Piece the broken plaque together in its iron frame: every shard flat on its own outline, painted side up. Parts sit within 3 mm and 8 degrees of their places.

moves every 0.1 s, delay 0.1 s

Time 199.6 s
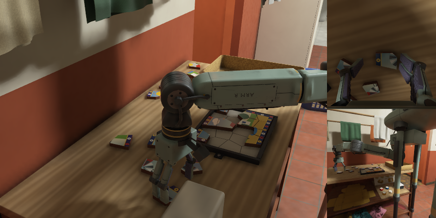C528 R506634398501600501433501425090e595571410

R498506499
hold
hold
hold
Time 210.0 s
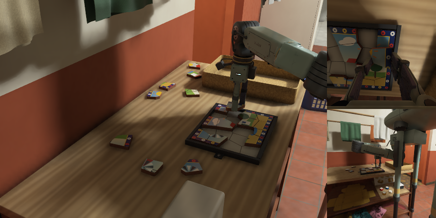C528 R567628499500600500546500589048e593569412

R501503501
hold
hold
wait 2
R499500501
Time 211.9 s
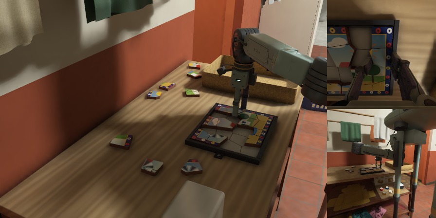C528 R567633499500600500546500589049e592571412

hold
hold
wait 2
R499496501500501500529
R496492504
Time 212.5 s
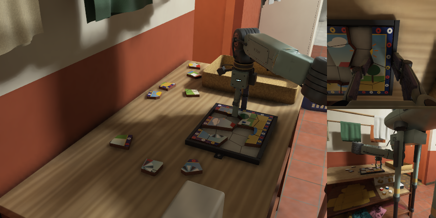C528 R567633499500600500546500589056e592571412

R487489514500502500500
R476489525500504500500
R464492538500507500500
R457496546500508500500
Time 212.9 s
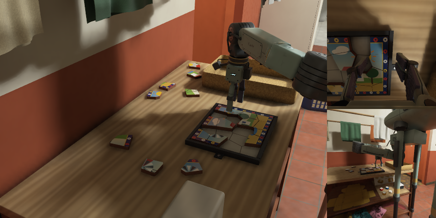C528 R560628507500600500550500587081e582569422

R453499550500509500500
R454500549500508500500
R453500550500508501500
R453501549500509502500
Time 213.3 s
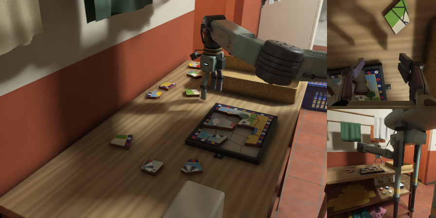C528 R540628528502600500560499580085e566569445

R454501549501509501500
R458501551501508501500
R473501556500508502500
R490500562500509502500
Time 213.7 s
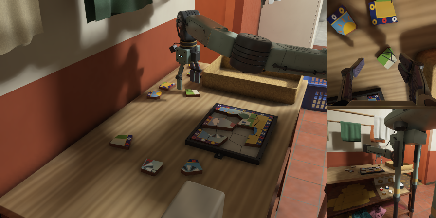C528 R522628549502600500570499572085e558571471

R511500562501509501500
R527501560501509501500
R534505557501508501500
R535508556500508501500
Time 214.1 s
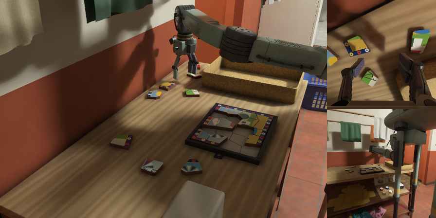C528 R528628575501600500579499562085e558572492

R527513543500506501500
R520515530501505501500
R510513516
R504509506
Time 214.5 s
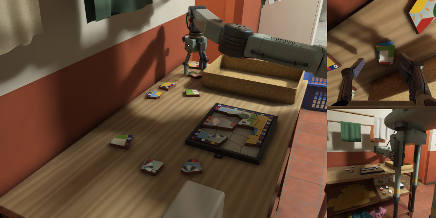C528 R539633592500600500584500555085e559575504

R500505501
hold
hold
hold
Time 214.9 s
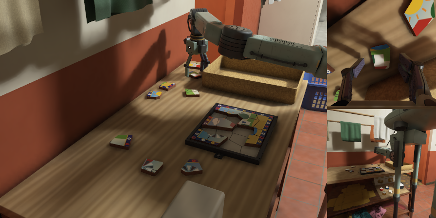C528 R539635592500600500584500555085e559575504

R500500499500500499460
R500500500500500500460
R500500500500500500460
R500500500500500500460
R500500500500500500467
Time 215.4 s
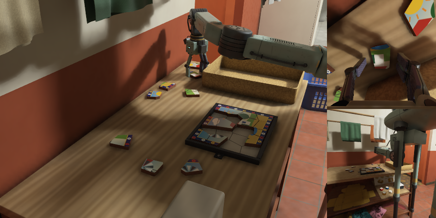C528 R539635592500600500584500555069e559575504

hold
hold
hold
hold
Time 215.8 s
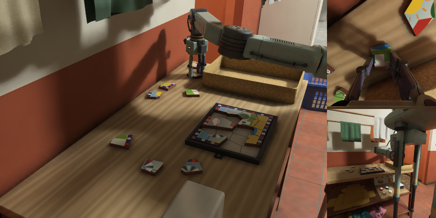C528 R539635592500600500584500555044e559575504

hold
R500497499500500500494
R500491499
R497484495500503500500
R491479487500509500500e498495491
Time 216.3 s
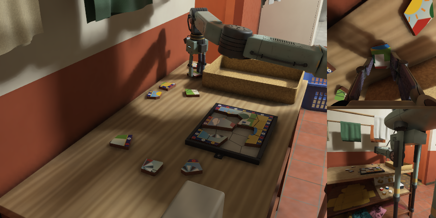C528 R539633592500600500584500555044e559574503

R482479474500518500500
R474486461500527500500
R469493451500533500500
R470497444500537500500
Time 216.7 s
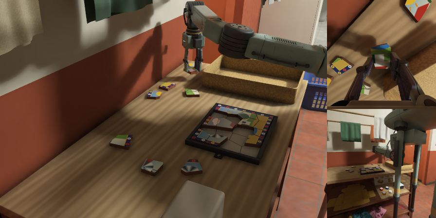C528 R531626579500600500596500527044e557573491

R481499441499537500500
R495500438499538500500
R510500439499537500500
R521499441500537499500
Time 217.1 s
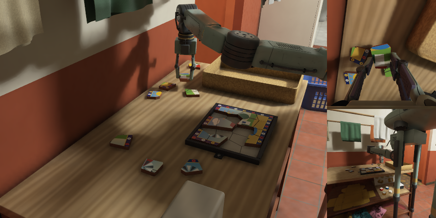C528 R525625554499600500596501473044e558574466

R526500443499537499500
R528500442499538499500
R528500443499537499500
R528500443499537499500
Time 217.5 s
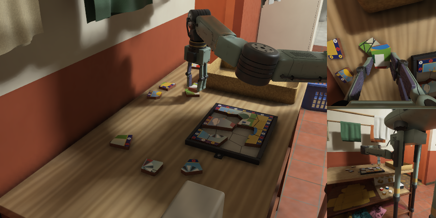C528 R536625529499600500568501427044e567576441

R529500442500537499500
R528500443500537499500e539502448
R528500443499537499500e544499450
R528500442499537499500e548503453
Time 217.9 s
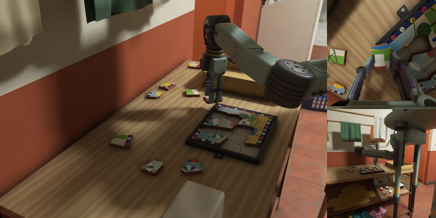C528 R548625505499600501520501402044e583578418

R528500443499536499500e554498456
R528502443499537499500e558501460
R525504448499534500500
R520506458500527499500
